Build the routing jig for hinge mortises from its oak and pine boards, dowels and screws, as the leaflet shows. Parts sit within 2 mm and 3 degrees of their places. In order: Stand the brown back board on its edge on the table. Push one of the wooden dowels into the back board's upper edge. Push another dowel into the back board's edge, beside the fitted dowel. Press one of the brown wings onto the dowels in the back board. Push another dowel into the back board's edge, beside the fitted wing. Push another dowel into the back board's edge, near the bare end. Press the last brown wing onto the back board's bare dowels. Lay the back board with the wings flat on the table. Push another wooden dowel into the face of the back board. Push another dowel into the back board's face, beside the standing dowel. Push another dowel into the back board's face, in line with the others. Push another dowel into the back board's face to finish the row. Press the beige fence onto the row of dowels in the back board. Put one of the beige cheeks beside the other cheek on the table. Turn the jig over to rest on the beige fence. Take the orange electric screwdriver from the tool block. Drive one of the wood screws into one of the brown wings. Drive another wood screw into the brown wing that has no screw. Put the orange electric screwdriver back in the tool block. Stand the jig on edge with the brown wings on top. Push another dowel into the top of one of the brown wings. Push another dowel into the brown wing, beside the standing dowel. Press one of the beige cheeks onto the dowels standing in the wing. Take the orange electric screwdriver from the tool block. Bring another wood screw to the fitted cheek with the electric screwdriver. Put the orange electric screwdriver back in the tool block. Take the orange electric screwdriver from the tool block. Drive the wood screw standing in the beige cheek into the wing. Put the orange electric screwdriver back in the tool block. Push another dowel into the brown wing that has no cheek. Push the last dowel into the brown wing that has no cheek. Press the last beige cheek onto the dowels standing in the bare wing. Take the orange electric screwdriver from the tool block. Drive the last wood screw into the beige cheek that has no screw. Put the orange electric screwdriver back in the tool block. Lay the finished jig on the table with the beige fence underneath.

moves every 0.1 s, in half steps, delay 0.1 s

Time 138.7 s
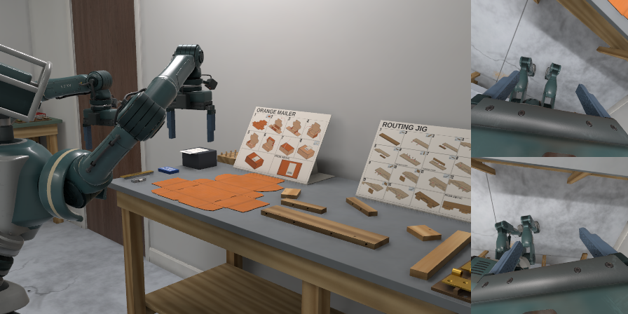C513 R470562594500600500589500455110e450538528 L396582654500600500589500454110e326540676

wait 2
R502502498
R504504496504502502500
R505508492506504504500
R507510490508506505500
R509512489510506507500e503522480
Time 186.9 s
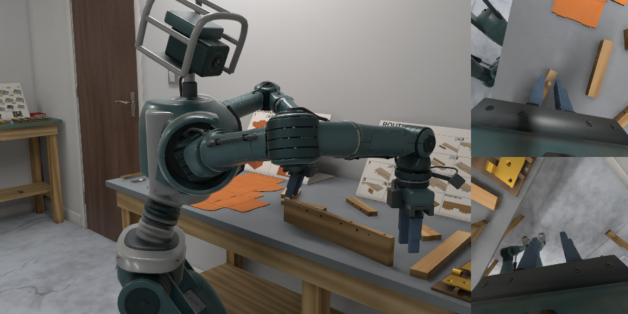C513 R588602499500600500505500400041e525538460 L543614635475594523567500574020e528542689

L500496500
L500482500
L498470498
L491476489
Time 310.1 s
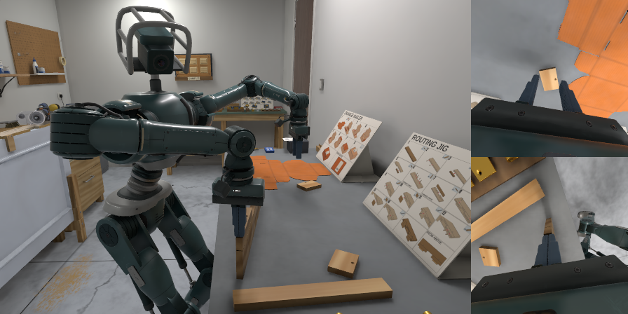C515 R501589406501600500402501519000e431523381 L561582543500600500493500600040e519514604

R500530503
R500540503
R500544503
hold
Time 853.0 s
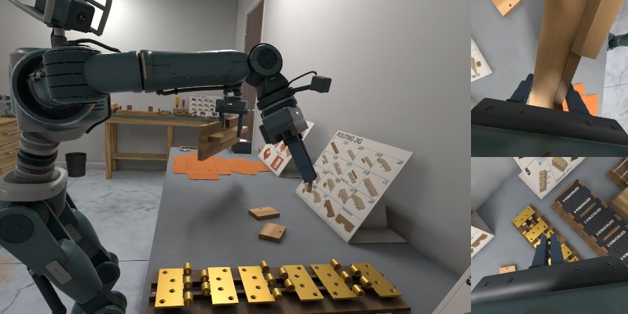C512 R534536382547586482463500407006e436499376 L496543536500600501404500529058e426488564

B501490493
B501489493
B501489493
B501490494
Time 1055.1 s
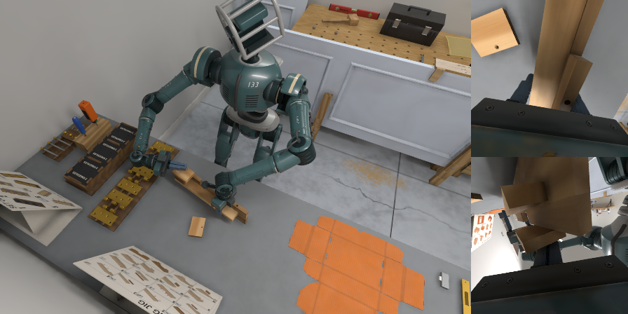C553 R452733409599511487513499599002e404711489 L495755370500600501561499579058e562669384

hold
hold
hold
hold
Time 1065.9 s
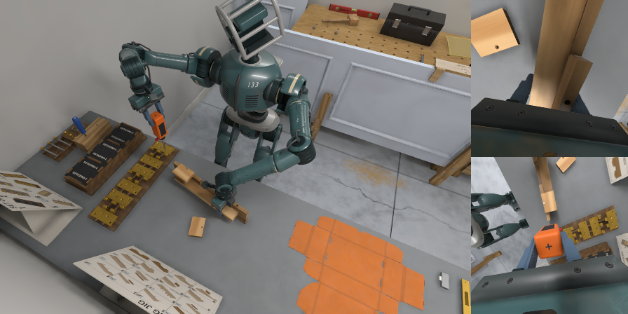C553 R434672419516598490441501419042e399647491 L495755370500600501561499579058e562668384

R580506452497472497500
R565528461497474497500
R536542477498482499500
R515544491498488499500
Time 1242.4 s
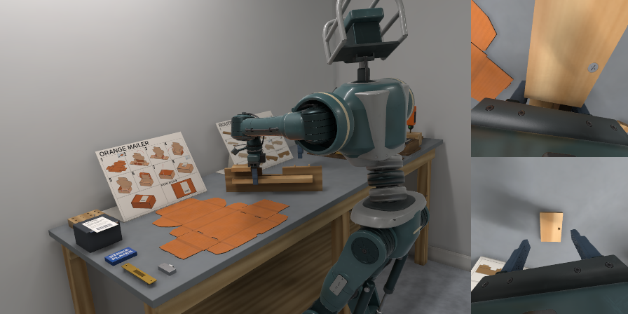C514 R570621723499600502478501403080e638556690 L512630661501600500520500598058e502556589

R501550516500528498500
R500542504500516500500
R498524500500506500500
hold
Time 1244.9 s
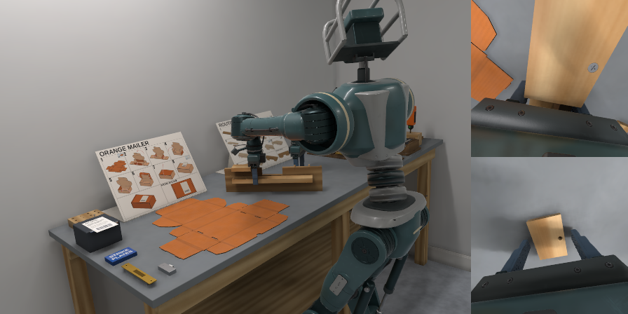C514 R568640723500600500455500411080e631564688 L512630661500600500520500598058e502556589

R500500500500500502500
R500500500500500502460
R500500500500500500460
R500500500500500500460
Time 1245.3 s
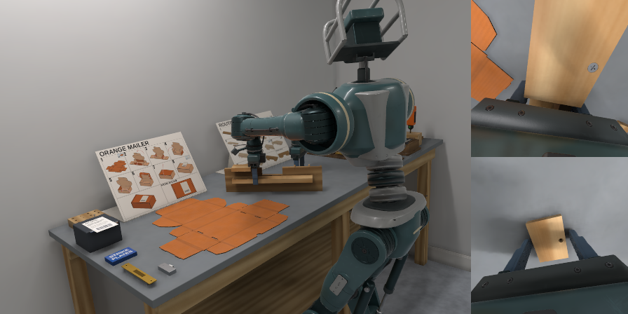C514 R568641723499600500455500411069e631565688 L512630660500600500520500598058e502556589

R500500500500500500460
R500500502500500500460
R500500500500500500490
R500500500500500500490
R500500500500500500490
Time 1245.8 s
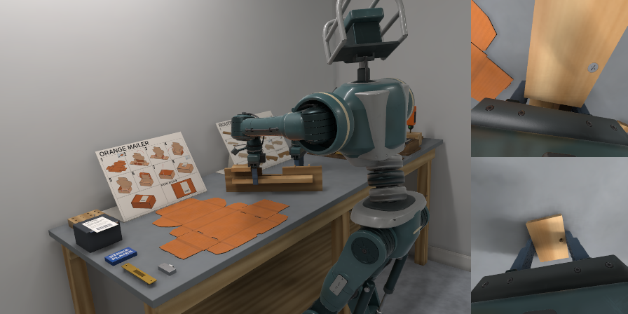C514 R568641723500600500455500411057e631565688 L512630661500600500520500598058e502556589

hold
hold
hold
hold
hold
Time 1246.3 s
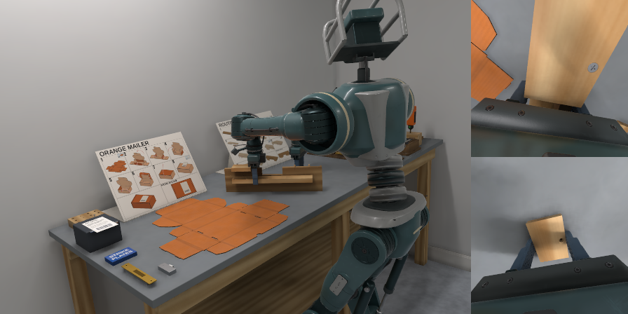C514 R568641723500600500455500411057e631565688 L512630661500600500520500598058e502556589

hold
hold
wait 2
R500478500500498500500
R500454500500494500500
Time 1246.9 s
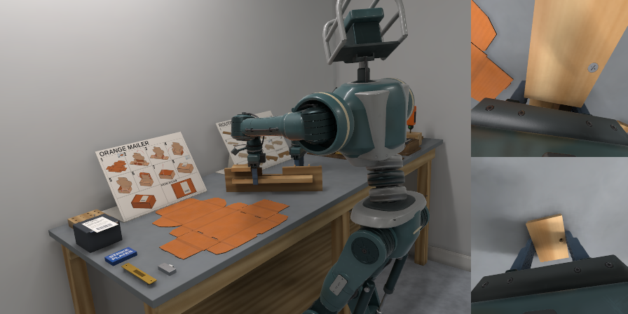C514 R568641723500600500455500411057e631565688 L512630661501600500520500598058e502556589

R500444500500484500500
R500448496498472500500
R503442488498458500500
R506432478500448500500
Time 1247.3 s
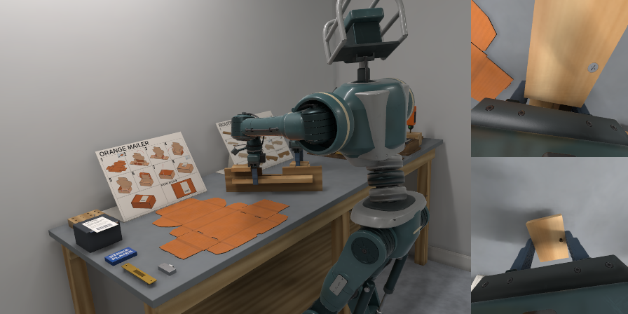C514 R568631723499600500466500406057e633561689 L512630661501600500520500598058e502556589

R507428468500442500500
R509428463498442498500
R511430459498442498500
R511432459498442500500e528466500
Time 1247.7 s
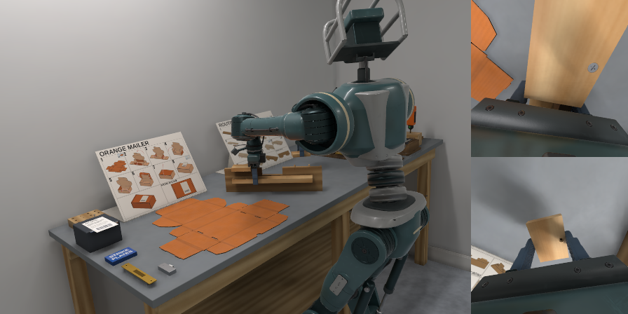C514 R569618718499600500501500400057e639555690 L512630661501600500520500598058e502556589

R511432459498442500500
R512430457498440498500
R510430457500440498500
R511430459500442500500
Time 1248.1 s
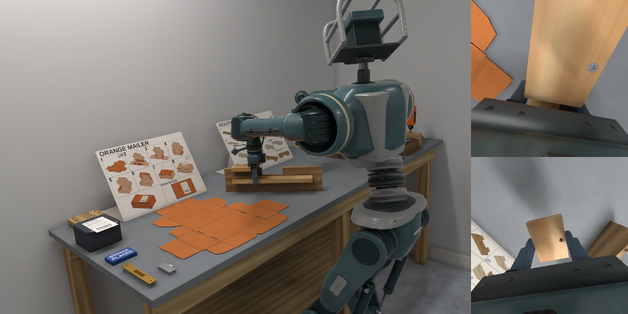C514 R572601707500600500547500412057e645548690 L512630661501600500520500598058e502556589

R511430459498442500500
R512432457498442498500
R508434454498442498500
R504436452498442500500
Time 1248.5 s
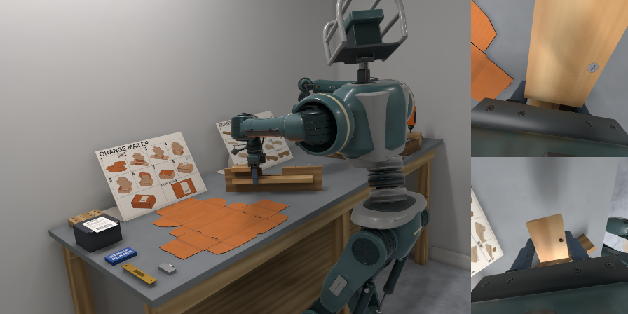C514 R575586698500600500580500440057e648544689 L512630661501600500520500598058e502556589

R497448442498440500500
R487468433500442500500
R476492430500440500500
R470514431498442498500e466494503
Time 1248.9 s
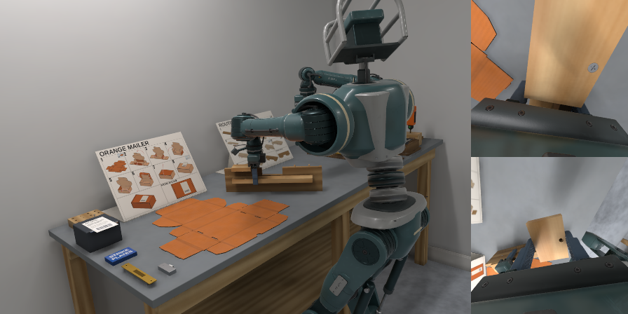C514 R575576686500600500598500480057e647541689 L512630661501600500520500598058e502556589

R463528433498442498500
R461534435498442500500
R461538437498440502500
R463540439500440500500
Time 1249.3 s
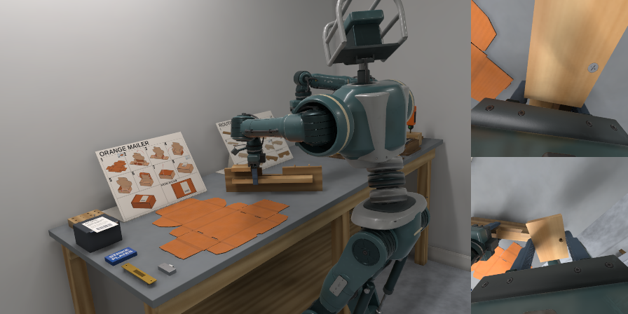C514 R568580672501600499597499522057e638541690 L512630661501600500520500598058e502557589

R461540439500440500500
R461538439500442500500
R461538437498442500500
R463538439498442500500
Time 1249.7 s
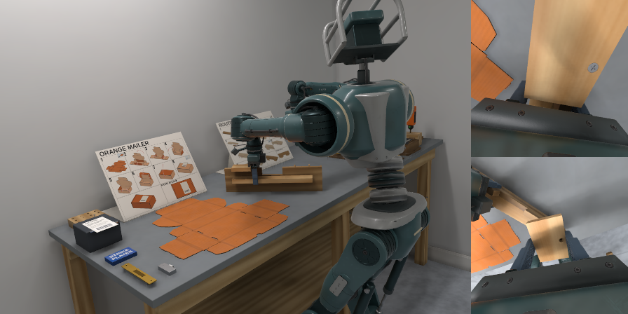C514 R561588660501600500582499558057e627544689 L512630661501600500520500598058e502556589

R463544441500442502500
R466548445500442502500
R475552458500446500500
R484554475500454500500e475518492
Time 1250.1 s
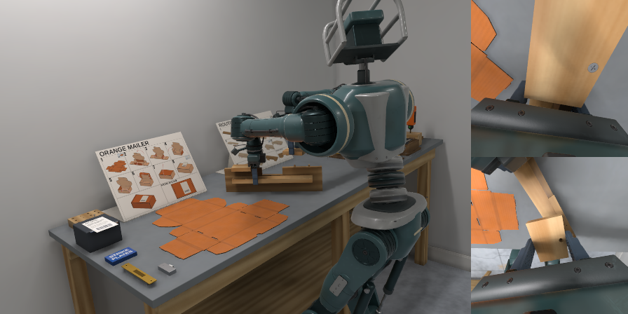C514 R553596647501600500550500587057e614549687 L512630661501600500520500598058e502556589

R491548489498468500500e488520495
R498540496498478500500e498520498
R500522498500490500500e500508500
R500508500e500504500
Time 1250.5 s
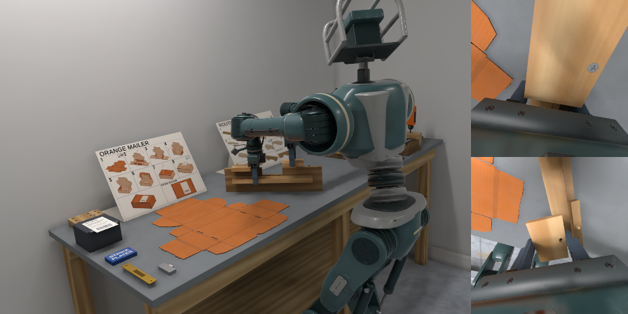C514 R550608642501600499521501598057e611553686 L512630661501600500520500598058e502556589

hold
hold
hold
hold
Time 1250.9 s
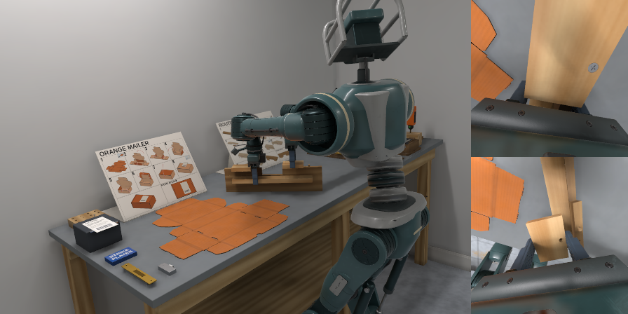C514 R550609642501600500519500598057e610554686 L512630661501600500520500598058e502556589

hold
R517496513
R532494529500500502500
R543496540
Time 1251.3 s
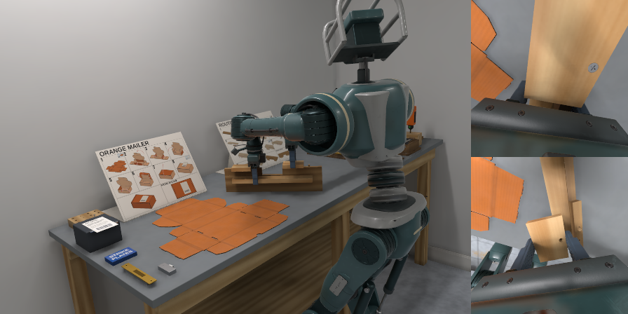C514 R551609643501600500519500598057e612554686 L512630661501600500520500598058e502556589

R543500538500500502500
R530514527
R515526515
R505524506
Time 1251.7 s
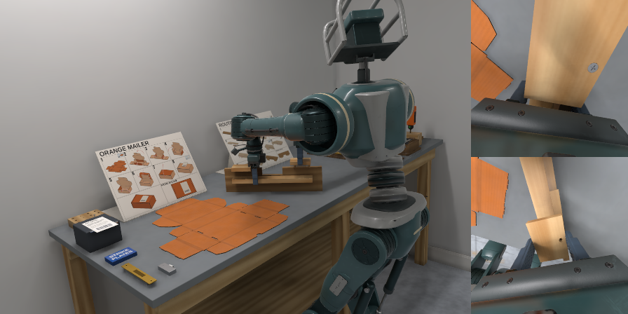C514 R559609650499600499520501598057e624554689 L512630661501600500520500598058e502556589

R502512502
R500506500
R500508500
R500510500
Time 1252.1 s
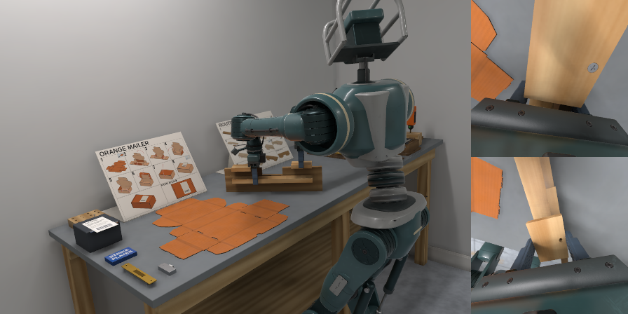C514 R560612651499600500520501598057e625556689 L512630661500600500520500598058e502556589

R500512500
R500514500
R500516502500500502500
hold
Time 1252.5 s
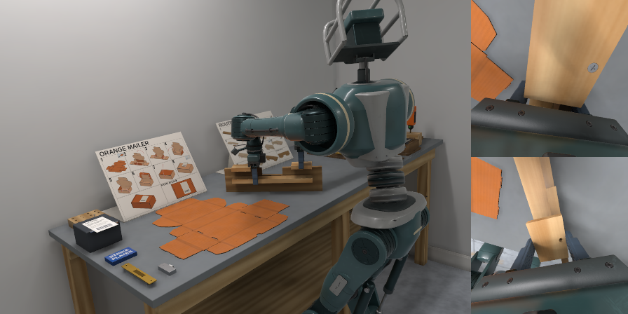C514 R560613651500600500520500598057e625556689 L512630661501600500520500598058e502556589

hold
hold
R500514502500500500522
hold
hold
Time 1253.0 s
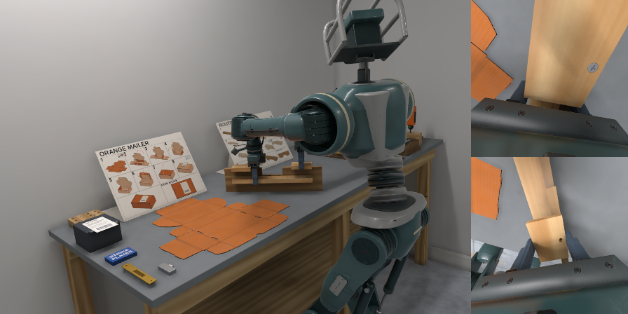C514 R560613651499600501520500598057e625556689 L512630661501600500520500598058e502556589

hold
R500496498
R500480500
R500458502498500500460
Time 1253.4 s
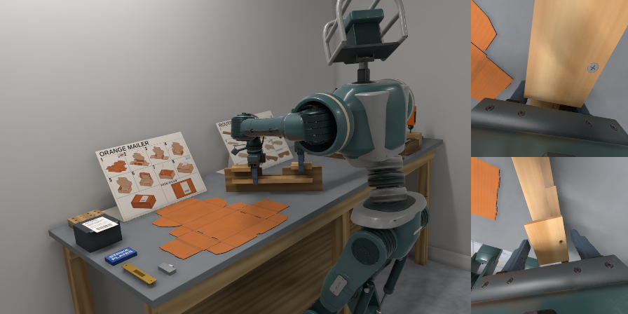C514 R560615651499600500520500598079e625557689 L512630661501600500520500598058e502556589

R503460516498500500460
R505478533500500498460
R506494529500500498460
R503500512500500500460
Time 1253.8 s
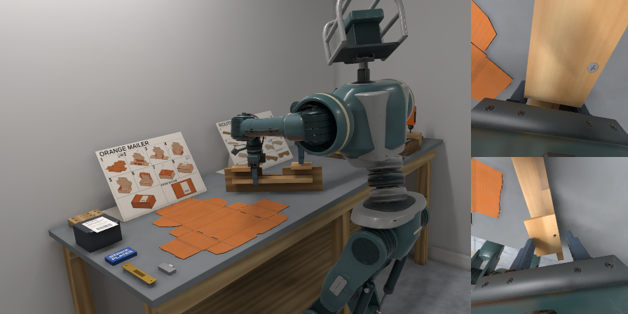C514 R560608653499600500520500598060e627553689 L512630661501600500520500598058e502556589

R500506502500500500460
R500512500500500500461
R500518500
R500520500
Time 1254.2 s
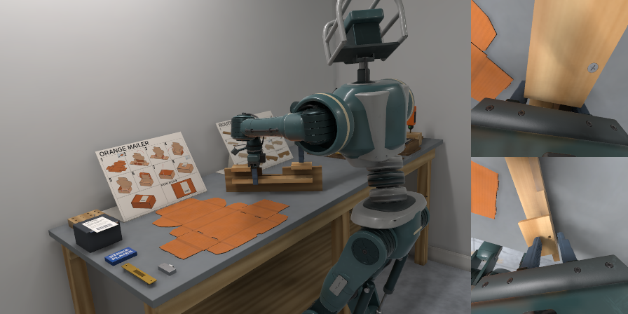C514 R561608656500600500520500598032e628554690 L512630661501600500520500598058e502556589

R500522500
R500528498
R500536496
R500540496 L500500502
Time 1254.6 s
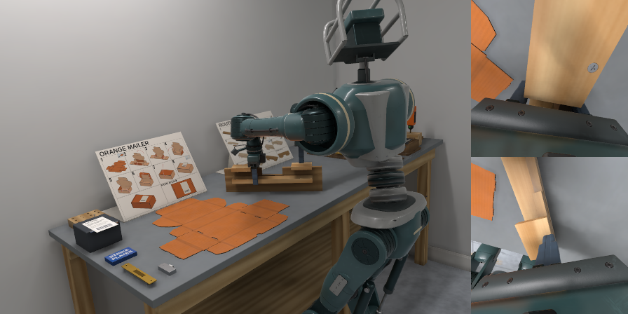C514 R561611656499600501520499598000e628555689 L512630660501600501520499598058e501556588

R500540496
hold
R500528496
R500514496
R500510496
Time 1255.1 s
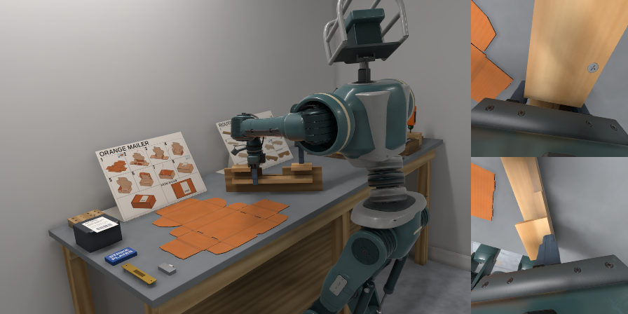C514 R561611656500600501520499598000e628555689 L512630660501600501520499598058e501556588

hold
hold
hold
hold
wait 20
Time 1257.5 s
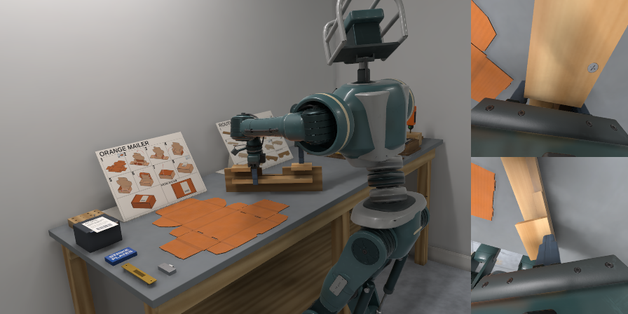C514 R561611656500600501520499598000e628555689 L512630660501600501520499598058e501556588

R500484498498502500540
R504458504498508500500e508476503
R513446531500516500500e528470504
R527456560500522500500e554476504
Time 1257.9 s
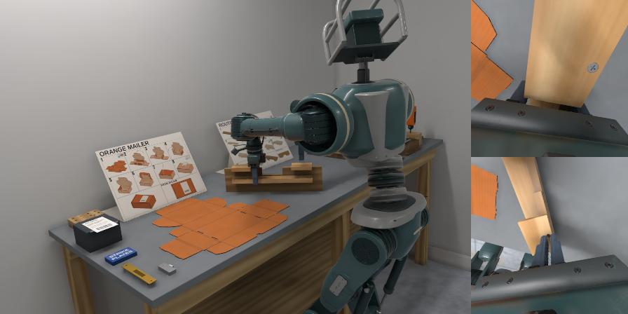C514 R561607657500600500522500598007e628553690 L512630661500600500520500598058e502556589

R537482583500524500500e568488502
R542504596500526500500
R544514598500526500500
R542514598500526500500
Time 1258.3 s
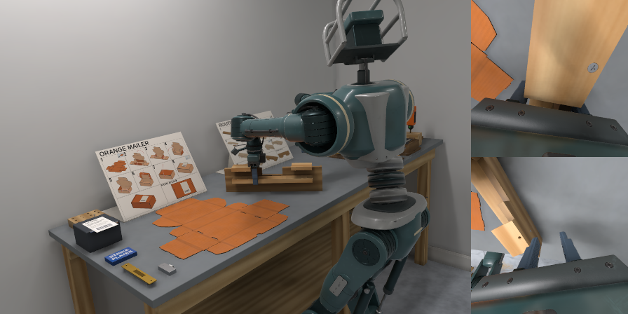C514 R569603675500600500541500591040e641550690 L512630661501600500520500598058e502557589

R542516598500526500500
R544516598500526500500
R541514590500522500500
R536512579502520498500
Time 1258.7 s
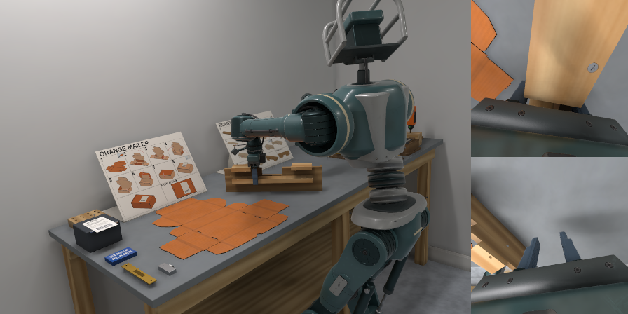C514 R578606696499600499557501582040e652551688 L512630661501600500520500598058e502556589

R527510562502518498500
R522508548500514500500
R512504527
hold
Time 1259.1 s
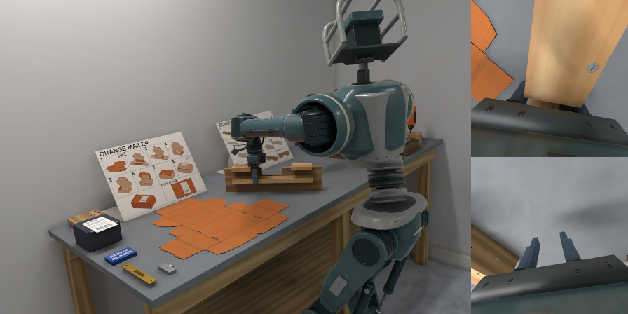C514 R583607707500600499566501575040e655552688 L512630661501600500520500598058e502556589

hold
hold
R500500500
hold
L500500500500500500510
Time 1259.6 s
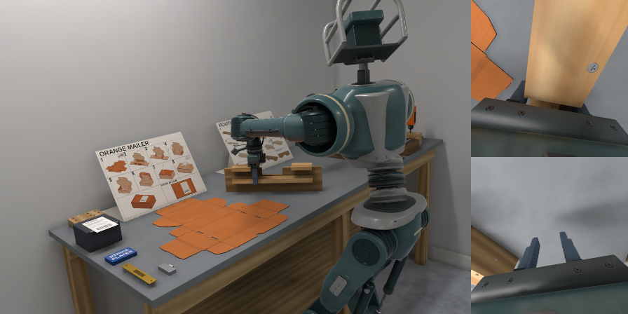C514 R583608708500600500566501575040e655552688 L512630661501600500520500598058e502556589

L500502500500500500504
hold
hold
L502500500
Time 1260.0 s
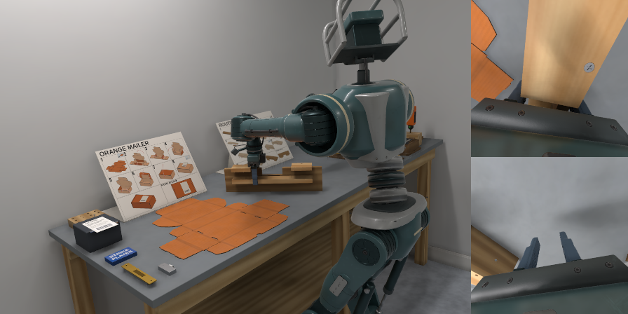C514 R583608708500600500566501575040e655552688 L512630661500600500520500598062e502557589

L522498496
L545498492
L553500490
L547500490498500500500
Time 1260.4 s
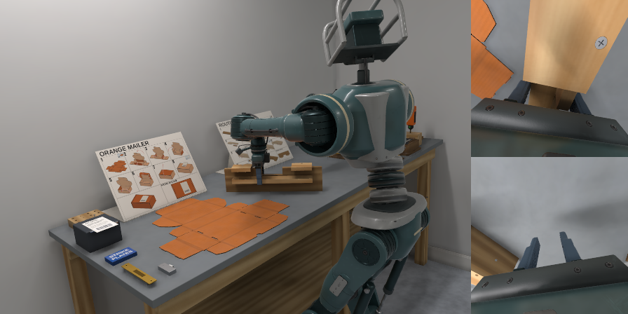C514 R583608708500600500566501575040e655552688 L518630659501600500520500598062e502556589

L529500494
L510500499500500500460
L502500500500500500460
L500500500500500500460
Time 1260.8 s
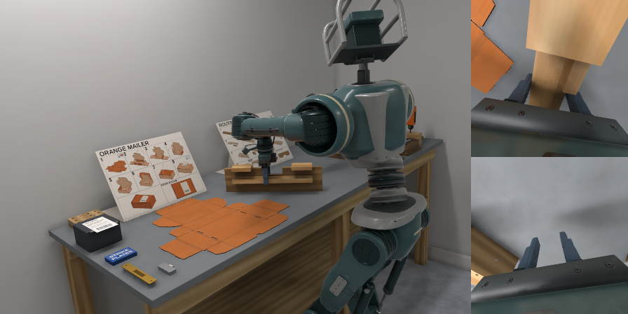C514 R583608708500600500566501575040e655552687 L523630659500600499520501598062e502556589

L502500500500500500460
L502500500500500500460
L502500500500500500460
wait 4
L502478500
L502454498
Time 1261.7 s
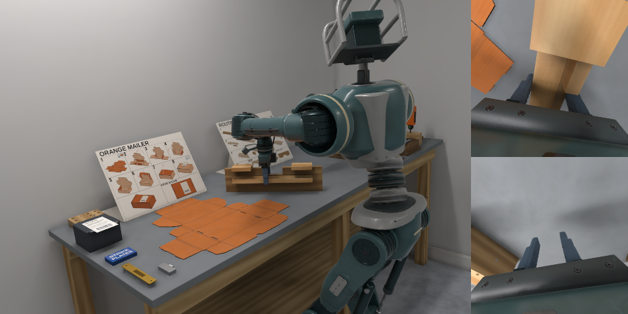C514 R583608708500600500566501575040e655552688 L523630658500600499520501598058e502556589

L500432502
L500428500
L500436500
L500450500
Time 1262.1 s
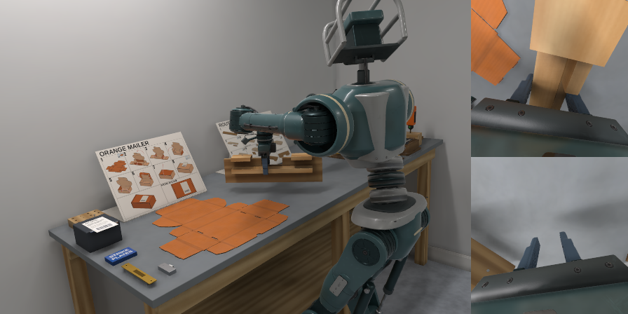C514 R583608708500600500566501575040e655552688 L523618658500600499520501598058e501550588

L502472500
L500488500
hold
hold
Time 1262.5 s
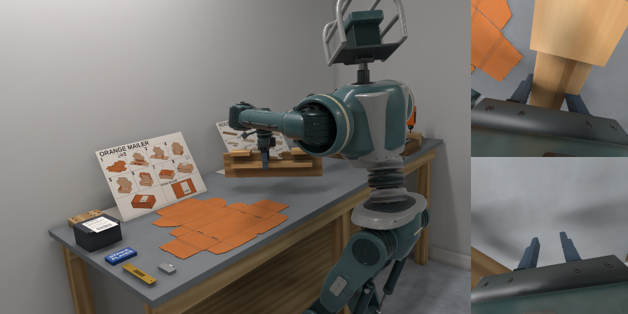C514 R583608708500600500566501575040e655552687 L523613658500600499520501598058e501547588

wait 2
B499499500
B499497500
B498496500
B498494500
B497493500
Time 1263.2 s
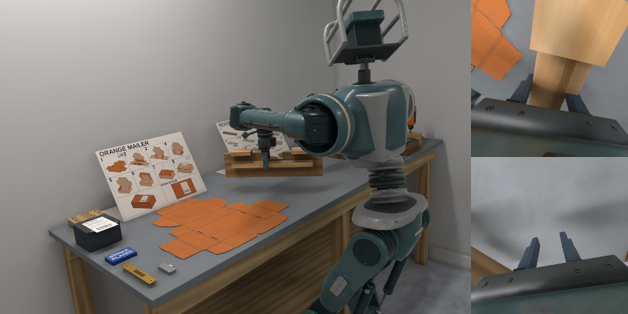C514 R584608709500600500566501575040e656552688 L524613659500600499520501598058e502547588

B496492500
B496492500
B496491500
R500500500 B496491500
